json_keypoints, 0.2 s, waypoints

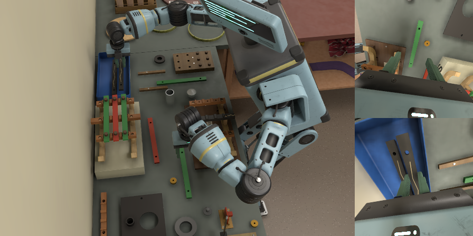R 657 -348 54, -1 0 -100, -100 3 1, 21. L 403 303 169, -1 0 -100, 100 0 -1, 66. Base. Camera 523 1180 1459, -6 -63 -77, -99 11 -2
{"right": {"points": [657.4, -348.0, 174.3, 677.2, -348.3, 54.2, 636.3, -347.1, 54.4]}, "left": {"points": [404.2, 303.1, 288.9, 446.2, 302.9, 168.5, 360.0, 302.9, 169.3]}, "base": [0.0, 0.0, 0.000]}

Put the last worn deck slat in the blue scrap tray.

{"right": {"points": [656.9, -347.8, 146.5, 666.1, -347.6, 26.4, 646.2, -347.0, 26.6]}, "left": {"points": [404.1, 302.9, 288.3, 446.0, 302.8, 167.9, 359.8, 302.8, 168.8]}}
